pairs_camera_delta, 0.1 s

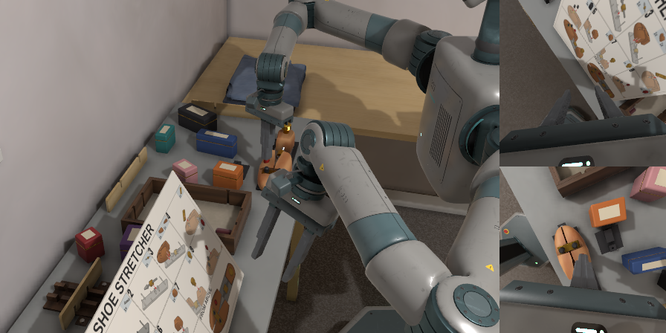R 47 -34 1561, -3 83 55, -74 -39 55, 0. L 43 175 1027, -31 82 48, -76 -52 39, 60. Base. Camera 905, 2 -83 -55

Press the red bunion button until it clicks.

R: position x=+0 y=-17 z=-11 rotation rx=-0.2 ry=+0.2 rz=-0.3 grip=+40 | L: position x=-2 y=+0 z=+1 rotation rx=-0.1 ry=+0.0 rz=+0.0 | base forward=+0 left=+0 turn_left=+0.0
